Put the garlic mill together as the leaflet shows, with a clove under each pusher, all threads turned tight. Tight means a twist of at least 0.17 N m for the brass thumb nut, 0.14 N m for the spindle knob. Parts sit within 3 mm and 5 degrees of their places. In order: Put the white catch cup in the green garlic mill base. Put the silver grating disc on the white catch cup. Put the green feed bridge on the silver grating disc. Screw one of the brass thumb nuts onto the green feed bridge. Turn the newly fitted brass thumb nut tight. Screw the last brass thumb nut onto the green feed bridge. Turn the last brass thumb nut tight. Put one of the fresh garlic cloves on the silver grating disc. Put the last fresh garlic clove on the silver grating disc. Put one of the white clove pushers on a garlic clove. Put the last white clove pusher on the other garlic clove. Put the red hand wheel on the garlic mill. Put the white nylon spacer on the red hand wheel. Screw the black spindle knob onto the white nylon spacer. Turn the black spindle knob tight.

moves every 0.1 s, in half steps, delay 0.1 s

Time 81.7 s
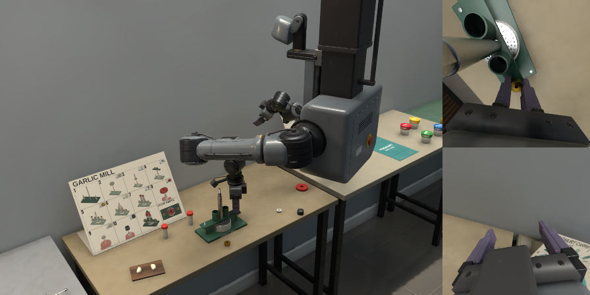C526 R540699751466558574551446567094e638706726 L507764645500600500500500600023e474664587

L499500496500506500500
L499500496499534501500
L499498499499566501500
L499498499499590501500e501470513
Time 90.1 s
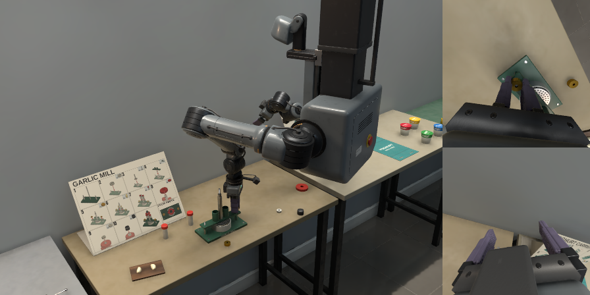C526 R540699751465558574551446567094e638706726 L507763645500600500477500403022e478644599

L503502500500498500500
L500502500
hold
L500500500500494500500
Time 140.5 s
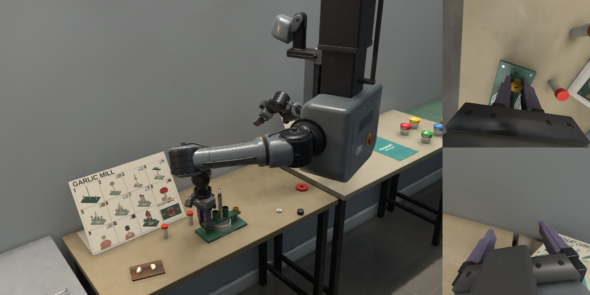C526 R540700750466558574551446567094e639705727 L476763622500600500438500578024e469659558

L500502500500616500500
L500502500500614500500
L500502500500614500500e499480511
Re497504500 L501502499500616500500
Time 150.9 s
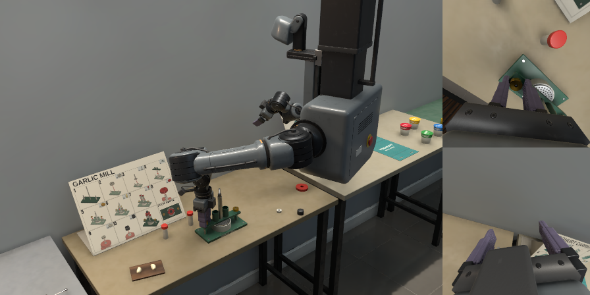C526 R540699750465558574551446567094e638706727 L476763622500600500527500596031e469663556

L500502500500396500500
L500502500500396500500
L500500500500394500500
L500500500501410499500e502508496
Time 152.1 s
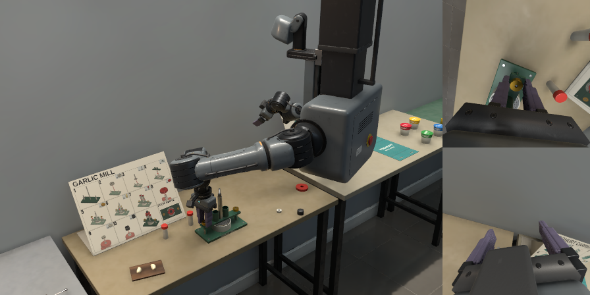C526 R540699750466558574551446567094e638705727 L476763622500600500425499566031e470667554

hold
hold
L500500500500500500469
hold
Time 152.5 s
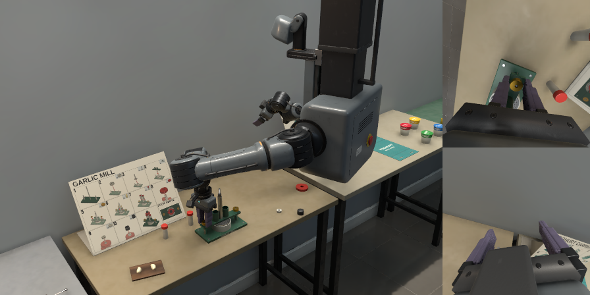C526 R540699750466558574551446567094e638705727 L476763622500600500425499567031e470667554

hold
hold
hold
hold
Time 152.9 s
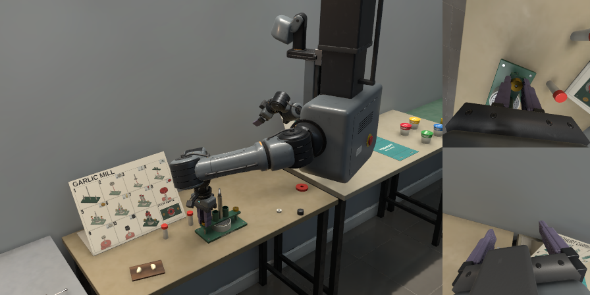C526 R540699750466558574551446567094e638705727 L476763622500600500425499566024e470667554

L500502500500514500500
L500502500499546499500
L500504500499576499500
L500504500500596500500
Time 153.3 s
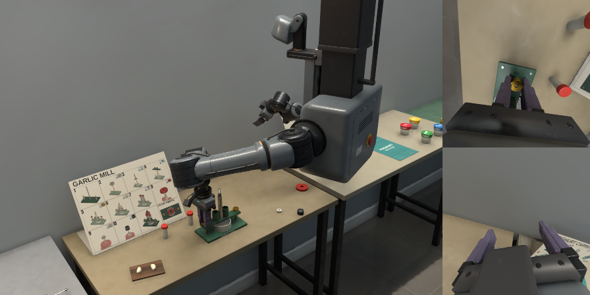C526 R540699750466558574551446567094e638705727 L476763622500600500443500582024e470667555

L500504500500606500500e497482505
L500504500500610500500
L500504500500612500500
L500504500500610500500
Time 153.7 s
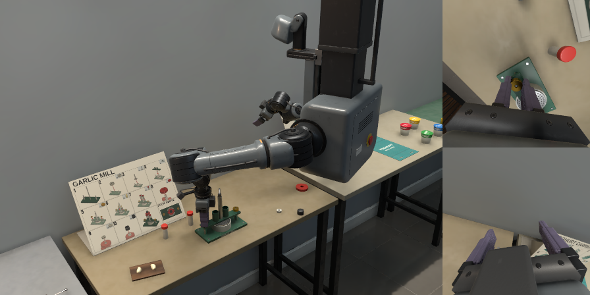C526 R540700750466558574551446567094e638705727 L476763622500600500530500595024e469663556

L500504500500602500500e498484510
L500504500500586500500
L500504500500562500500
L500504500500532500500
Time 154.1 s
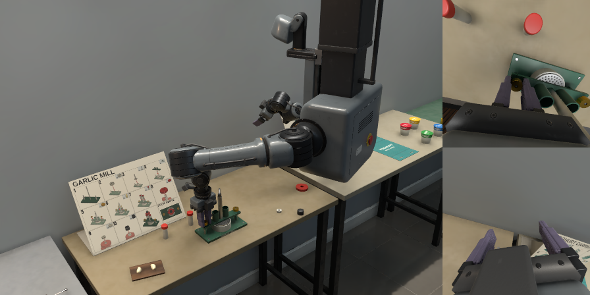C526 R540699750466558574551446567094e639705727 L476763622500600500577500563024e469660558

hold
hold
L500502500500534500500
L500502500500560500500
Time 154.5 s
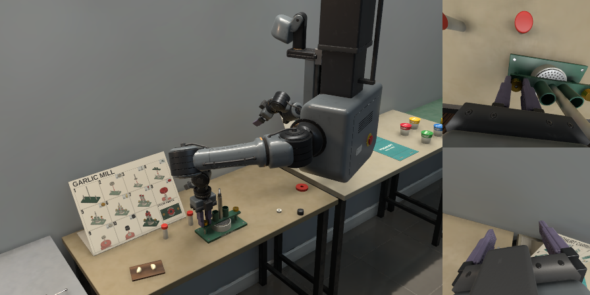C526 R540699751466558574551446567094e639705726 L476763622500600500584500554024e469660558

L500502500500542500500
hold
hold
L501502499500534500500
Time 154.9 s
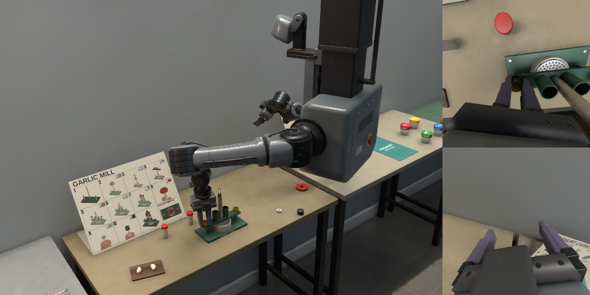C526 R540699751466558574551446567094e639705727 L476764622500600500595500532022e469659558

L501502499500558500500e498486504
Re499502501 L501502499500544500500
hold
hold
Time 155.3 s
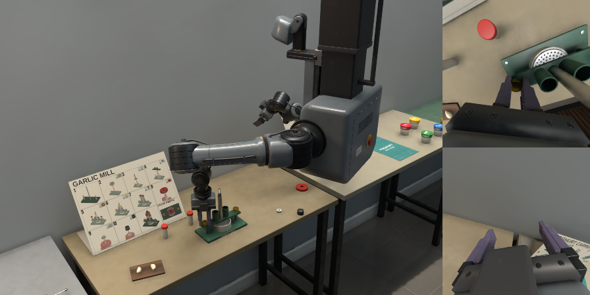C526 R540699750465558574551446567094e638706727 L476764622500600500600500505023e469657559

hold
L501502499500534500500
L500502500500560500500
L500502500500546500500
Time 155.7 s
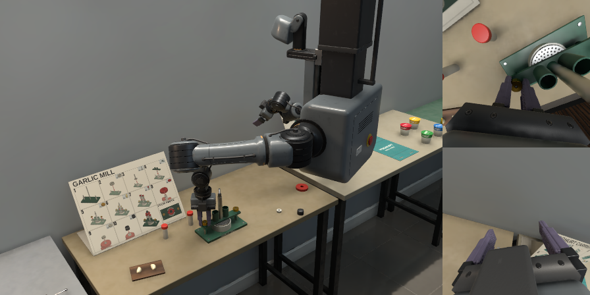C526 R540699750466558574551446567094e638705727 L476764622500600500599500490024e469656560

hold
hold
L500502500500502500510
L500502500500502500509
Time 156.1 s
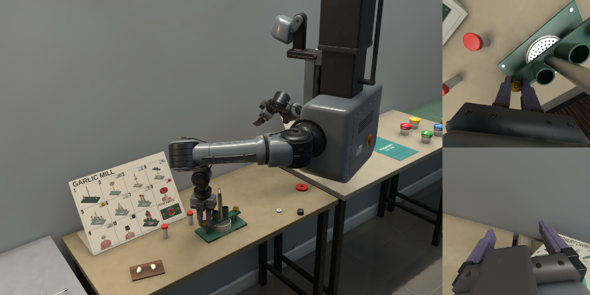C526 R540699750466558574551446567094e638705727 L476764622500600500597500477024e469655560

hold
hold
hold
hold
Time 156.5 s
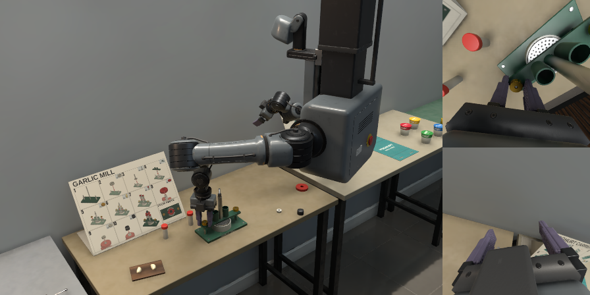C526 R540699750466558574551446567094e638705727 L476764622500600500597500476033e469656560

L500496500
L500478500
L499462499
L493458495500492500500
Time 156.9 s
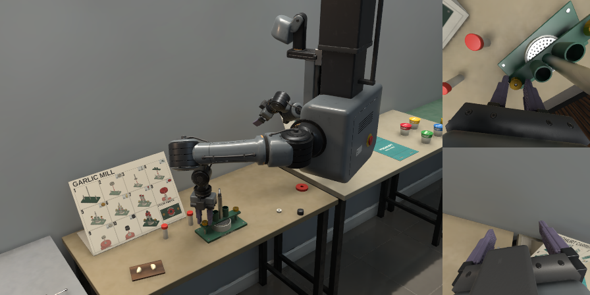C526 R540699750466558574551446567094e638705727 L476761622500600500597500476033e469655560

L491462490500484500500
L485478486500474500500
L477496480499464499500
L469504471500448500500
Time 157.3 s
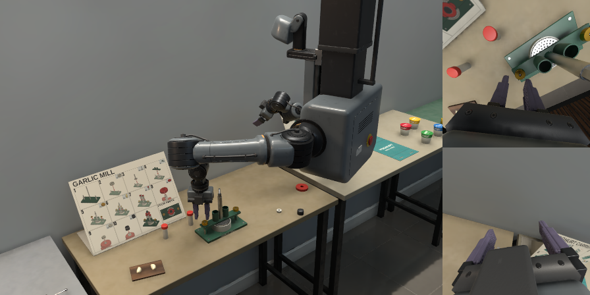C526 R540699750465558574551446567094e638705727 L473754620500600500600500491033e469651555

L458506462500432500500
L452508455500422500500e505506458
L447508453500418500500e505506461
L446508452500416500500e506508462
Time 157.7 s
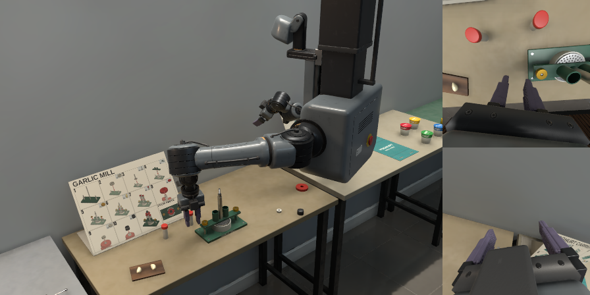C526 R540699750465558574551446567094e638705727 L463756611500600500590500543033e470653547

Re500500500 L448510450500414500500
L448510450500414500500
L446508452500414500500
L447508453499416501500
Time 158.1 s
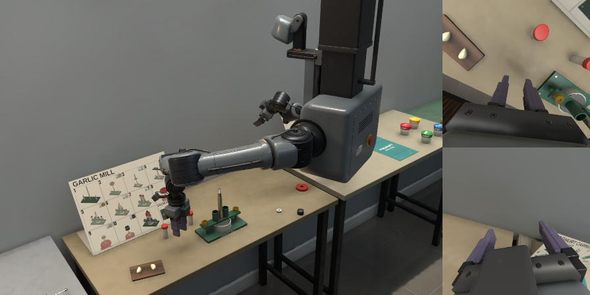C526 R540700750466558574551446567094e638705727 L452758600501600500544499590033e472655539

L447508453499416501500
L448510450500414500500
L446510452500414500500e505504488
Re500500500 L446508452500414500500
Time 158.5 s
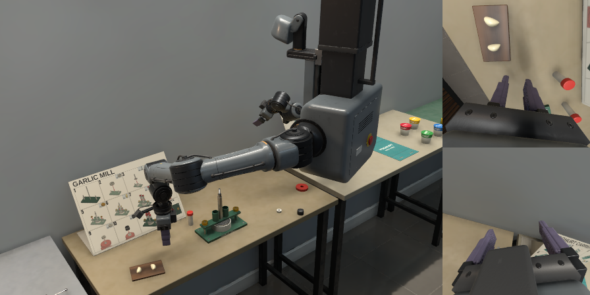C526 R540699750465558574551446567094e638705727 L440760589501600500480500598033e473658533

L447508453499416501500
L450510450499416501500
L447506453500414500500
L447508453500416500500e498506507
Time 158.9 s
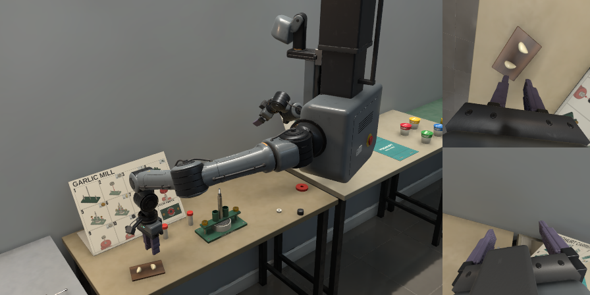C526 R540699750465558574551446567094e638705727 L428762579500600500424500565033e474660531

L450508456500422500500
L460508464499436501500
L470508473499450501500
L480510483500468500500
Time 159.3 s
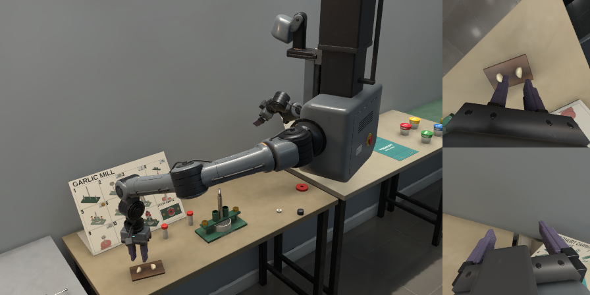C526 R540700750466558574551446567094e639705727 L418763570500600500401500516033e474663533

L489516488500482500500
L495512497
L499506499
L500502500
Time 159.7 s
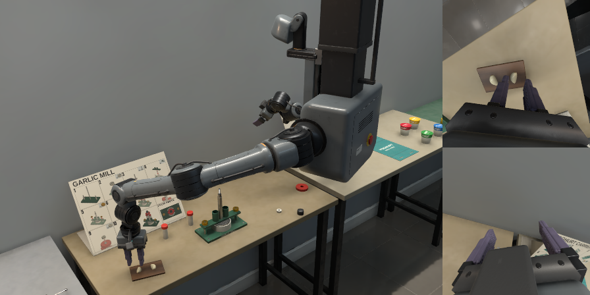C526 R540699750466558574551446567094e639705727 L416766568500600500400500504033e473665535

hold
hold
L504512499500498500500
L509526498500496500500
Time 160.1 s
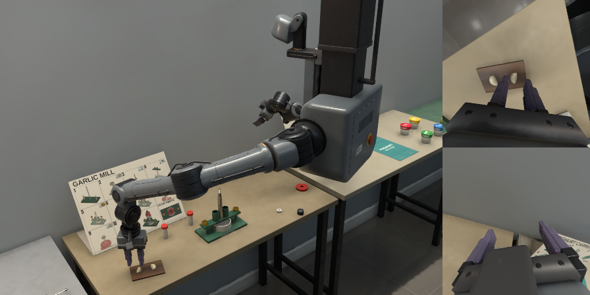C526 R540699750466558574551446567094e639705727 L416766568500600500400500504033e473665535

L509534498500496500500
L504536499
L501530499
L500520500
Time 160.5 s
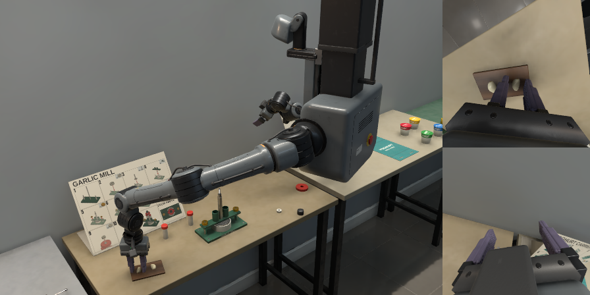C526 R540699750466558574551446567094e639705727 L417774567500600500400500501033e474669537

L500510500
hold
hold
hold
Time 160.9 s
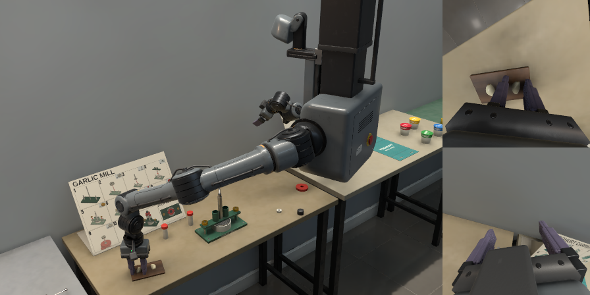C526 R540699750466558574551446567094e639705727 L417776567500600500400500501033e474670537

L500500500499498501480
hold
L500500500500500500500
hold
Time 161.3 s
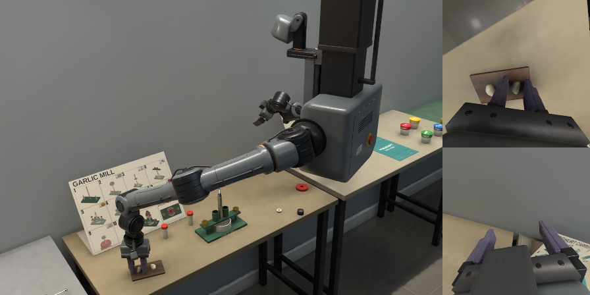C526 R540699750466558574551446567094e639705727 L417776567500600499400500501033e474670537

hold
hold
hold
hold
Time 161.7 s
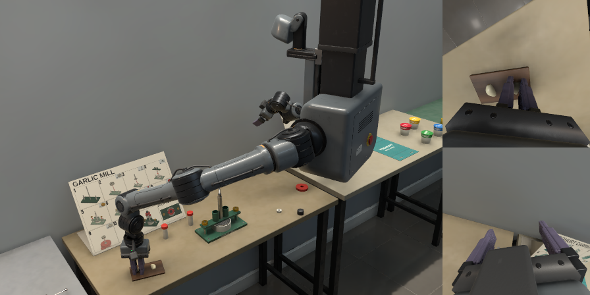C526 R540699750466558574551446567094e639705727 L417776567500600500400500501015e474670537

L500488500500500500497
L500468500
L503456503500504500500
L508454506494512500500
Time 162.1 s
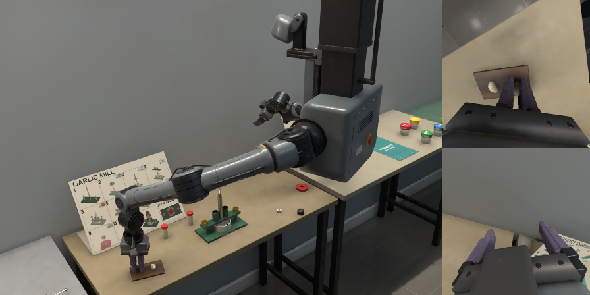C526 R540699750466558574551446567094e639705727 L417771567500600500400500501015e474668536

L516464509489522499500
L520478514486530499500
L527486519483540499500
L535486527477554502500e490480522
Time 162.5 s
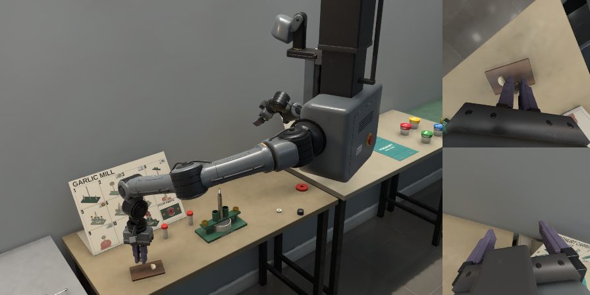C526 R540699750466558574551446567094e639705727 L421764570499600491402501520015e474664534

L539486532473562506500
L539484535472566511500
L539484535474568513500
L538482533476566516500
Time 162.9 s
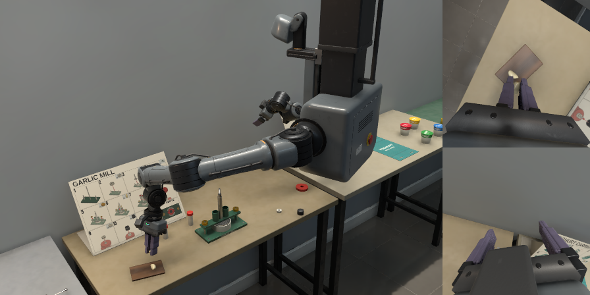C526 R540699751466558574551446567094e639704727 L430761577484596475423504563015e472660538

L533482534479562519500
L531484534482558519500
L529486536485554519500e495490512
L529486536488554519500
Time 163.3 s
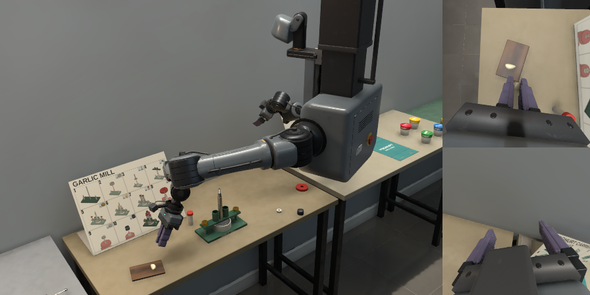C526 R540700750466558574551446567094e639704727 L437757584459588474459508591015e471658540

L528486534490552519500
L527486533493550519500
L527486533496548520500
L527486533498546518500
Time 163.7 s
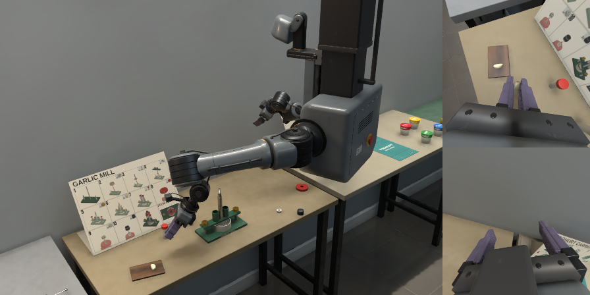C526 R540699750465558574551446567094e638705727 L443754592439578489496511599015e471657540

L527488533499544517500e509494465
L523490528501540516500e511482458
L521490527502536514500
L517490522502528511500
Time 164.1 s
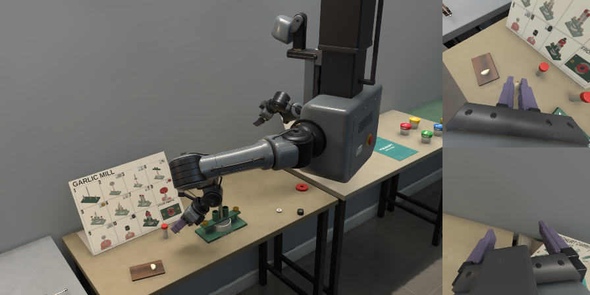C526 R540699750465558574551446567094e638705727 L449751599429570510526513596015e473656534

L515492519504524510500e510474472
L516494521504522507500e515496463
L513494518504522507500e521520457
L515492519505524509500e527538455
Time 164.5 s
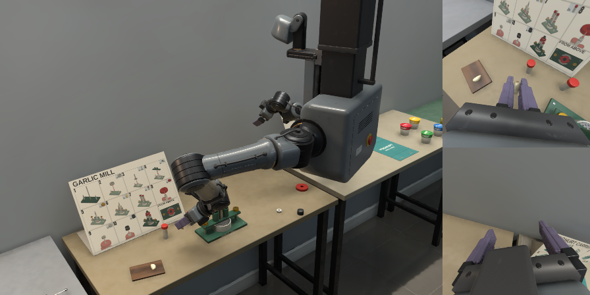C526 R540699750465558574551446567094e638705727 L453750604428564526544514589015e477654524

L513488521505528512500e519538467
L516488524506530513500e514530482
L520486528509536513500e514528480
L524486530511540515500e520524471
